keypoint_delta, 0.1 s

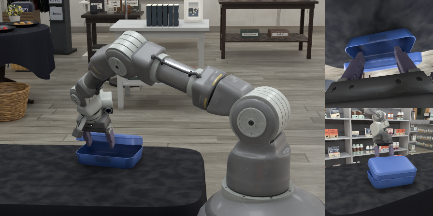R -212 607 1689, 13 88 46, -96 0 28, 70. Camera 703, 0 28 96, 100 1 0

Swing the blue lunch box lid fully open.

R507455523496495508508495504
